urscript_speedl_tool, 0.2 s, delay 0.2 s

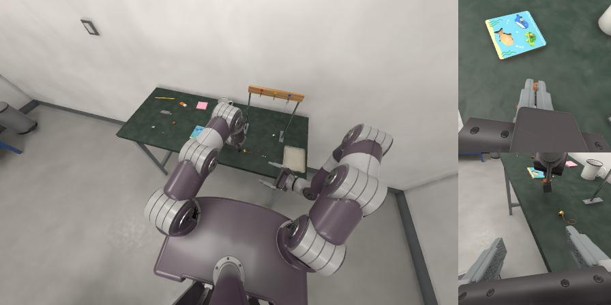R 191 722 320, -67 47 57, 51 -27 82, 94. L -55 779 586, -45 70 56, 79 1 62, 6. Camera 849, 0 85 52, 100 0 0

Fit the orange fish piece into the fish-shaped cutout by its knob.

speedl(in_tool([0.000, 0.000, 0.000, 0.00, 0.00, 0.00]), a=5) # right
rq_move(0) # right
speedl(in_tool([0.067, -0.075, 0.032, -0.76, -0.10, 0.87]), a=5) # left
rq_move(255) # left
